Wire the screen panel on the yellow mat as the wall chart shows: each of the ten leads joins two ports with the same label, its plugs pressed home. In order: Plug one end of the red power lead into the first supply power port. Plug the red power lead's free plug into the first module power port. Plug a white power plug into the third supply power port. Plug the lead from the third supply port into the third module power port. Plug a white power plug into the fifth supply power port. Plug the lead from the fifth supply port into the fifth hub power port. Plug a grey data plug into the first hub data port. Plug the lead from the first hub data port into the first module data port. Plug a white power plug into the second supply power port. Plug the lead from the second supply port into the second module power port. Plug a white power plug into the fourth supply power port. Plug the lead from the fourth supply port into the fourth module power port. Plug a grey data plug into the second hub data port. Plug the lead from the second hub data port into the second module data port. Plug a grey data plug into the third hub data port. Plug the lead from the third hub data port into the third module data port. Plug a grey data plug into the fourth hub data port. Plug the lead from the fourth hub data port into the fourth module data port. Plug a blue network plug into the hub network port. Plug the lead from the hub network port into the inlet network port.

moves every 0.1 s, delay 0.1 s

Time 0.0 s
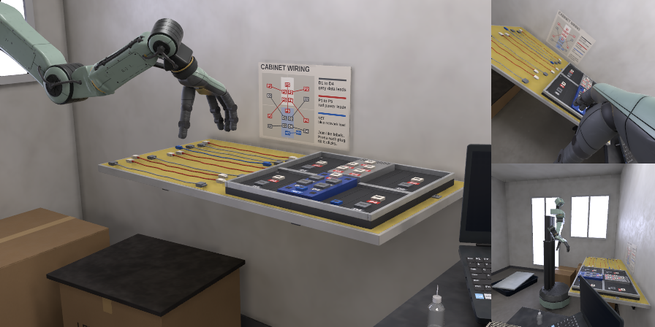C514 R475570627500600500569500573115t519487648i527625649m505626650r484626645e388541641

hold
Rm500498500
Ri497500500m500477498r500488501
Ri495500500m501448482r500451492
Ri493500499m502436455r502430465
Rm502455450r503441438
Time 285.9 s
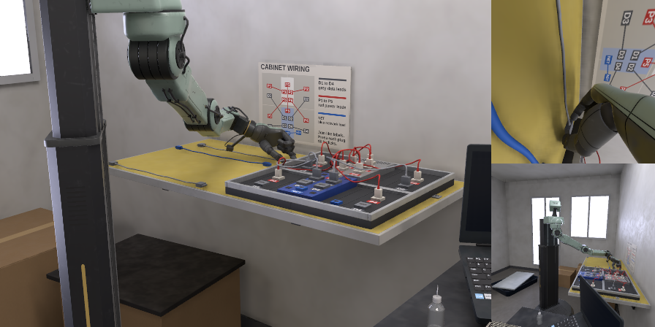C514 R538628780561557445567499574017t519531648i520582650m508552590r487549580e468574705

hold
Rt501504500i501495500
Rt501504500i501493500
Rt500504500
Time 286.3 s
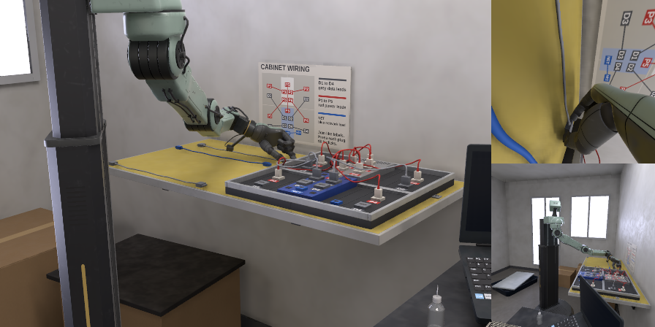C514 R538628780561557445567499574014t519534648i520581651m508552590r487549580e468574705

Rt500504500i501491499
Rt500504500i501490499
Ri501491498
Rt501509497i502485496m500500497r500500497
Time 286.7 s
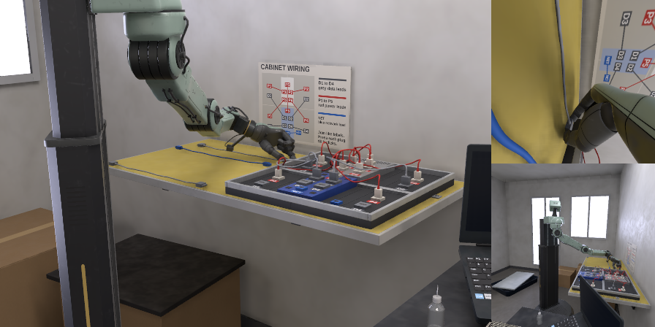C514 R538628780561557446567499574009t519537649i520578652m508552590r487549580e468574705

Rt502516495i504479493m500499496r500500496
Rt502517494i504479493
R499498498t502518495i504478493m500500496r500500497
R499492498m500500496r500500497
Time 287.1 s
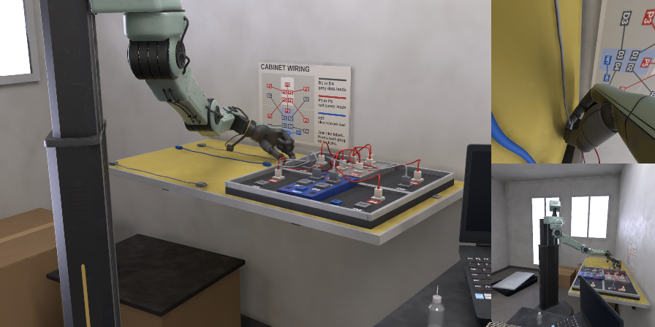C514 R538628780561557445567499574007t519538648i521576651m508552586r487549576e468574705

R500482499t501515496i502481494m500500496r500500497
R500474500t501510497i501487496m500500496r500501497
R500468499t501509497i501490497m500500496r500501497
R500467499m500500496r500501497
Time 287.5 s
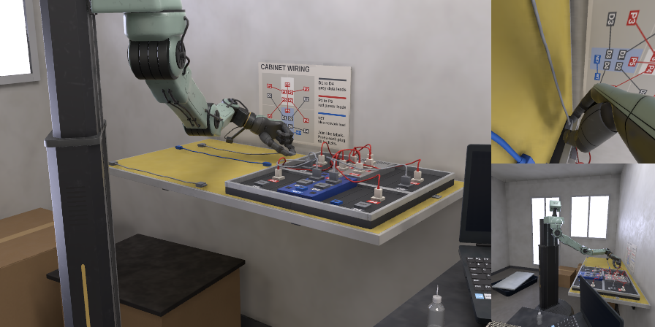C514 R538619780561557445567500574008t519537649i521575651m508552581r487549572e467577703

R500474500t502512497i502489497r500501497
R500483500t502510498i502490498m500501498
R500491500i501490498m500501498r500501498
Rm500502498r499501499
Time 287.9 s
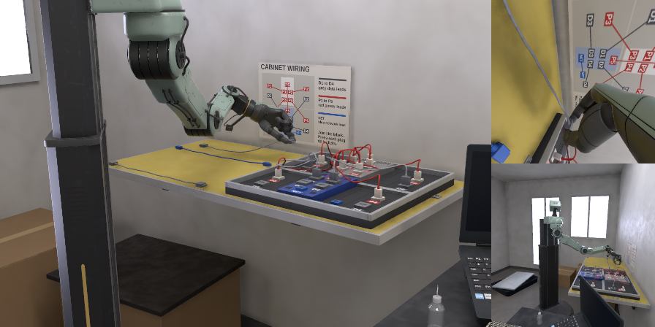C514 R538609780561557445567500574008t520537649i521576651m508553577r487550568e467578703

Ri501489497
hold
hold
hold
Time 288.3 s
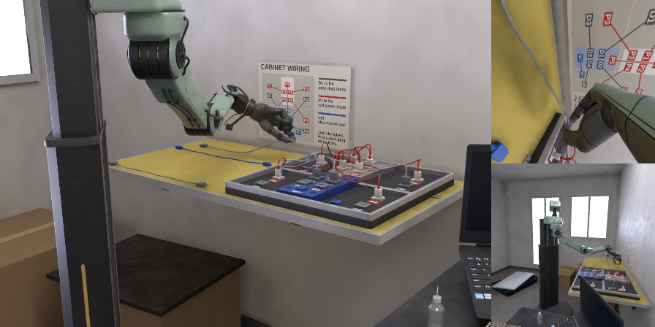C514 R538609780561557445567500574009t520537649i521576651m508554575r486551568e467577703

hold
B495500500
B483500500
B469500500
B459500501
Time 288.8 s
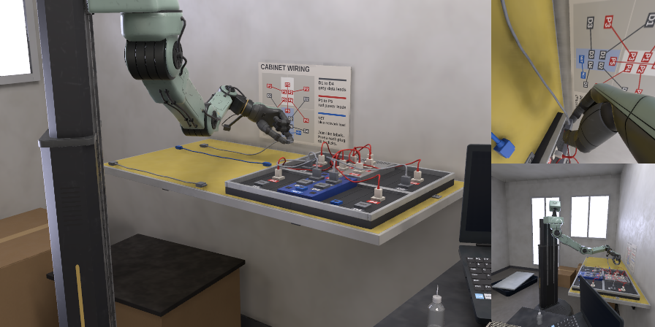C514 R534610779560557445567500574009t520536649i521576651m508554575r486551568e464577702

B456500501
B460500500
B470500500
R504502500 B483500500
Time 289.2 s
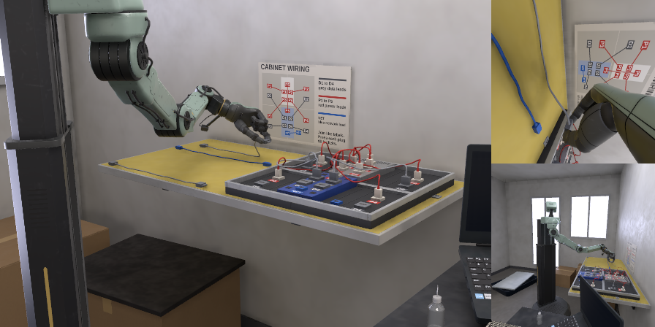C514 R514609776561557445567500574009t520536649i521575651m508554575r486551568e446577700

hold
hold
hold
hold
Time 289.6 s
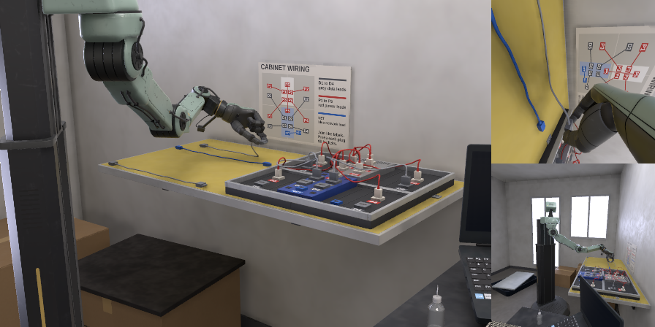C514 R513609776561557445567500574009t520536649i521575651m508554575r486551568e442577699

hold
hold
hold
R501500499
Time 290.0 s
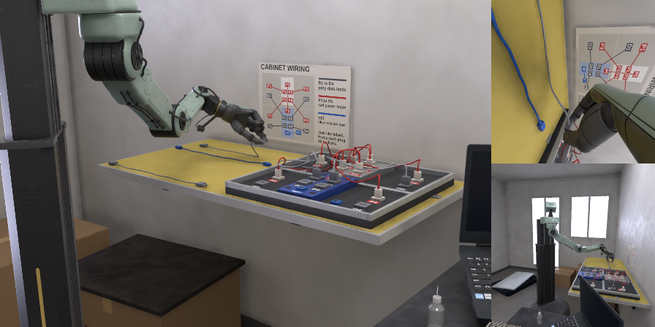C514 R513609776561557445567500574009t520536649i521575651m508554575r486551568e442577699

R505497495
R510495490501501500500
R519493482503502500500
R527490475506504500500
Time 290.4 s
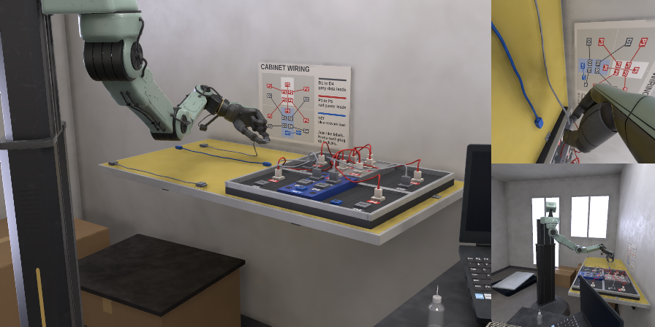C514 R516608773560558445568499574009t520536649i521575651m508554575r486551568e443579697

R531489470510507501500t501512497
R532488470513510501500t501513496i502487496
R532487470514511500500t501515496i502485496
R530488471515511500500t502517495i503484495
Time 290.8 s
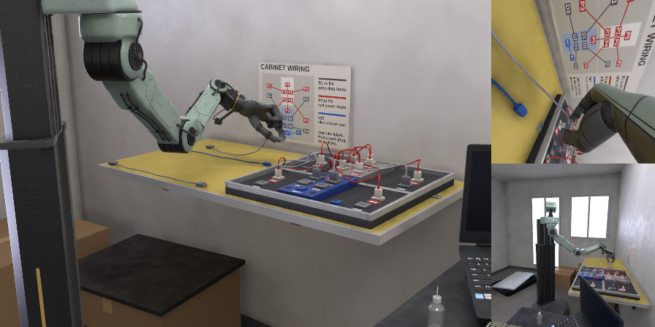C514 R529603760553568449576488564009t520537649i521575651m508554575r486551568e450587690

R530489471515511501500t501515496i502485496
R530489471514511501500t501513497i502487496
R530489471514511500500t501510498i501490497
R530489471514510500500
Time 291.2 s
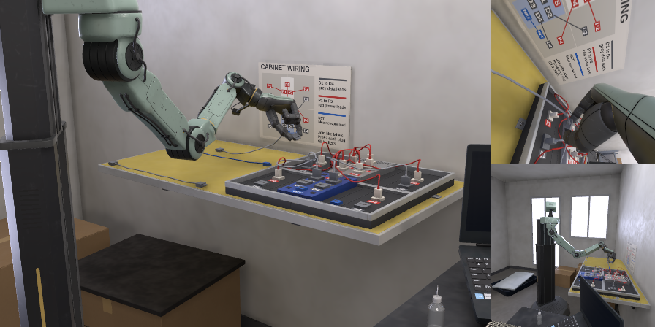C514 R542599748544579458585476546009t519537649i521576651m508554575r486551568e457591683

R530489471514510501500
R530489470515511501500
R529490469515511500500
R528490468514511500500
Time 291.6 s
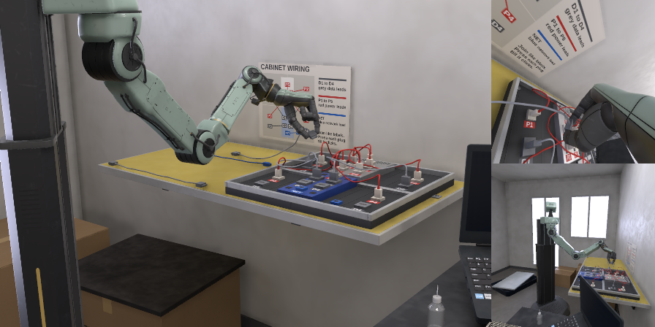C514 R555594735538588471592469526009t519537649i521576651m508554575r486551568e465593677

R526490467514511501500
R525491466515510501500
R523492465515510500500
R521493463514511500500
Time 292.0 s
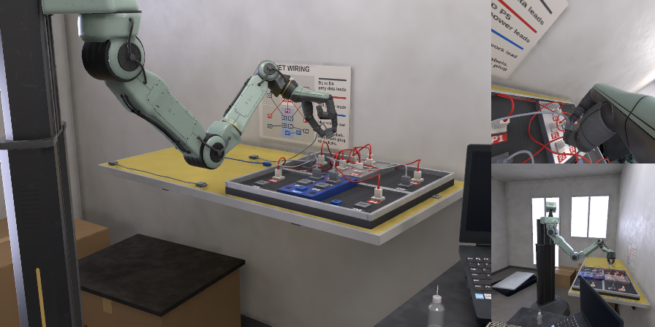C514 R567591721533593487594467503009t519537649i521576651m508554575r486551568e472594670

R517494461514511501500
R512496459515511501500
R505498458515511501500
R497501458514510501500
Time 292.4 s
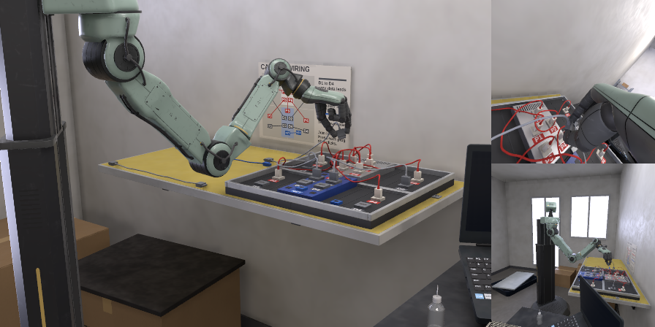C514 R573588704531595503593470480009t519537649i521576651m508554575r486551568e476597661

R488504461514510501500t502512497i502489497
R480507464514511501500t502513496i502487496
R474510468514511501500t502515496i502486496
R470512472514511501500t502517495i502484495
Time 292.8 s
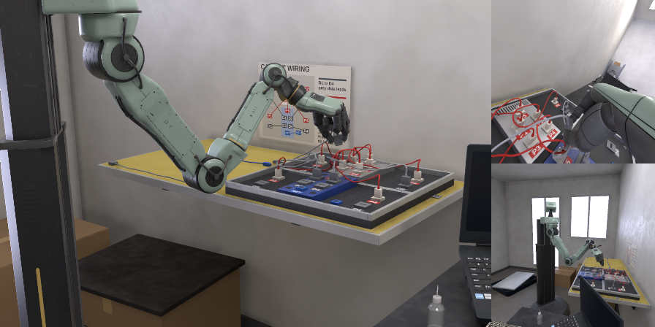C514 R569590690531593518590477462009t520537649i521576651m508554575r486551568e473605650

R468513475515511501500t502518495i503482495
R467514475515510501500t502520494i503480494
R466515473514510502500
R466518473513510502500
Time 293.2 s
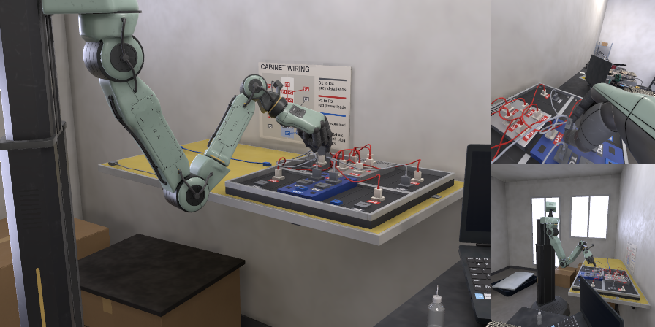C514 R555595678535587534582489444008t520537649i521576651m508554575r486551568e461615640

R471523479509507501500t502519494
R478527486505504501500
R489524494t502516495i503483495
R499518500t502511497i502488497
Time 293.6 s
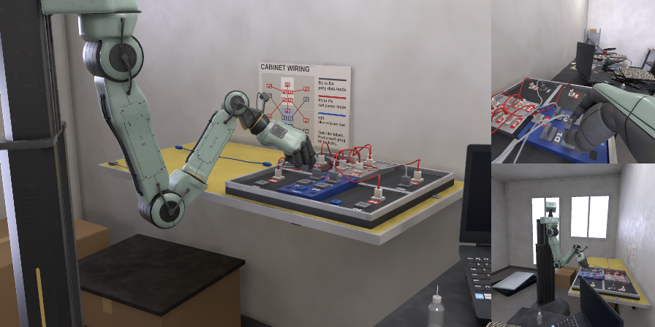C514 R542606669538582543575499434008t520538649i521576651m508554575r486551568e446622628

R502511502500500501500t502510498i502490498
R501506501i501490497
hold
Rt501510497
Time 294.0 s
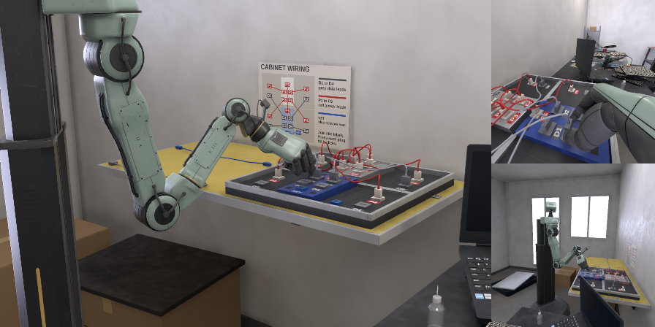C514 R542610669538582543575500434009t520537649i521576651m508554575r486551568e442623626

hold
hold
hold
R498502500501500499500
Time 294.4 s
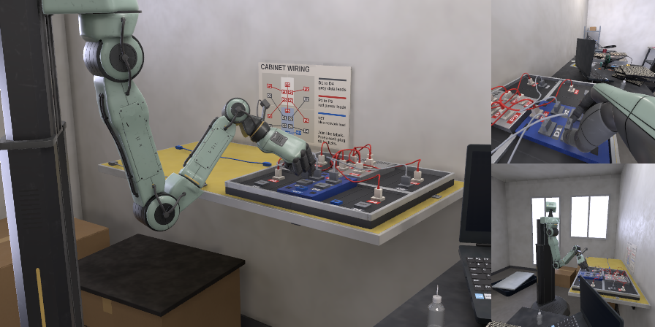C514 R542610669538582543575500434009t520537649i521576651m508554575r486551568e442623626

R497505500502501499500
R498504500502501499500
R500502500
R500503500
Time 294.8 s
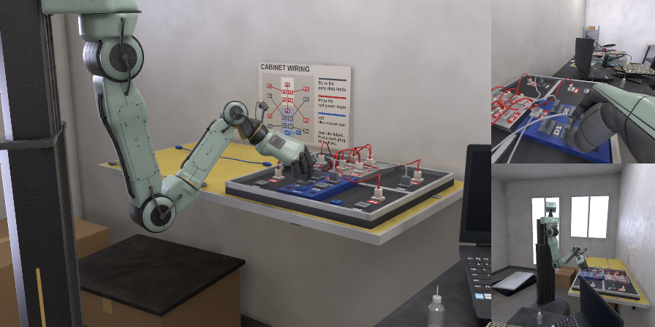C514 R542611669539581545575501433009t520537649i521576651m508554575r486551568e440623625

R500503500
R500503500
R500503500
hold
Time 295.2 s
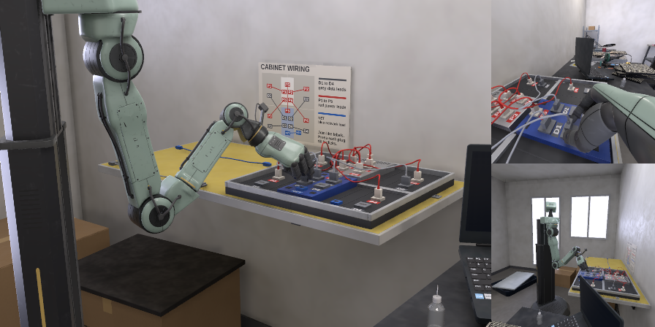C514 R542612669539580545575501433009t520537649i521576651m508554575r486551568e439624624

R501502501t500512497i502488497
Rt500514496i502486496
Rt501515496i503484496
Rt501517495i503482495
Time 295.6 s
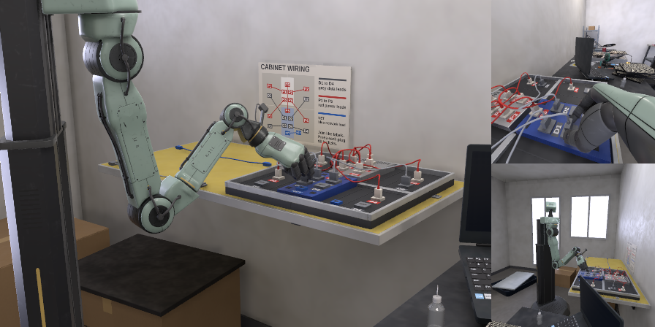C514 R542612669539580545575501433009t520537649i521576651m508554575r486551568e439624624

Rt501519494i503481494
Ri503480494
hold
Rt502524492i503476492m500500501
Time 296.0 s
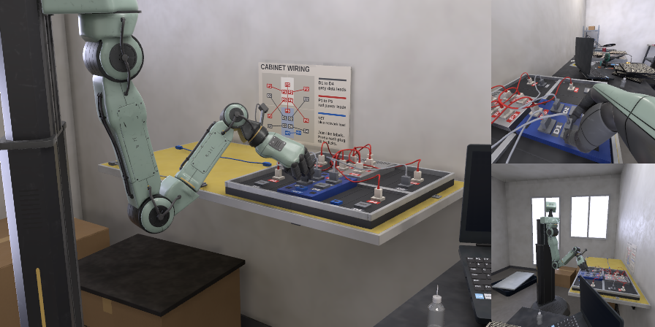C514 R542612669539580545575501433008t520538648i521576651m508554575r486551568e439624624

Rt504535485i506464484r501500501
Rt505540482i507459481
R500502501501502499500i508459480
R499503501502503498500t505540482r500500499
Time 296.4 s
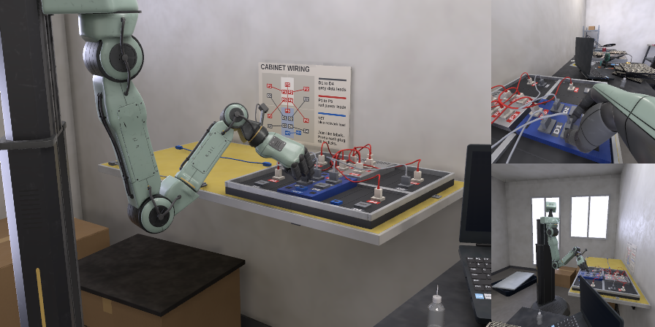C514 R542612669539580545575501433007t520539648i521576651m508554576r487551568e439624624

R500505501501502499500
R501507501500501500500
R501509501
R501511501
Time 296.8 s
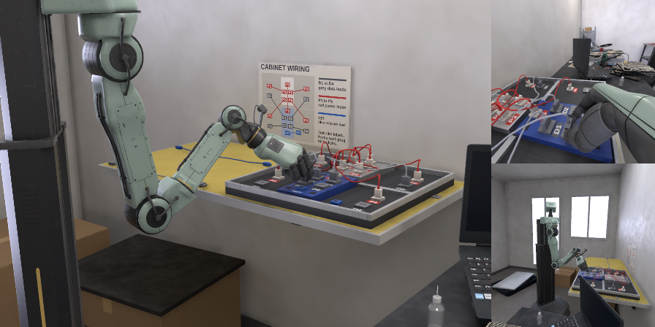C514 R541613669543579545572500431007t520539648i521575651m508554576r487551567e438624623

R502510501
hold
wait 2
R501505501
R501503501
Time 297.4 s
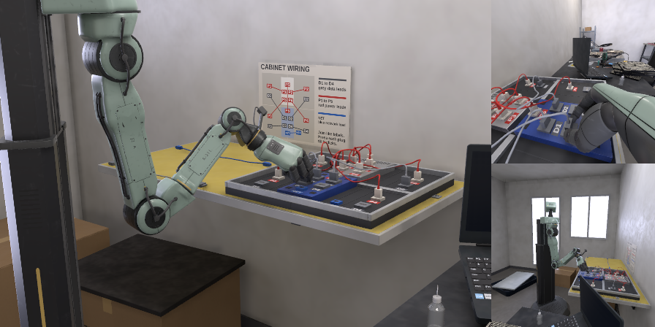C514 R541614669543579545572500431007t520539648i521576651m508554576r487551567e437624623

R501502500
R501501500
hold
hold
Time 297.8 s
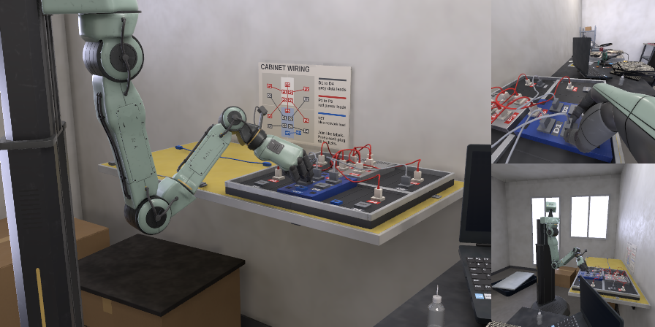C514 R541614669542579545572500431007t520539648i521575651m508554576r487551567e437624623

hold
R500501500t502521493i503478493
R500500500t501500500i500499500
Rt500499500i500501500
R500500500
R500499500t500500499
Rt500499500i500500499
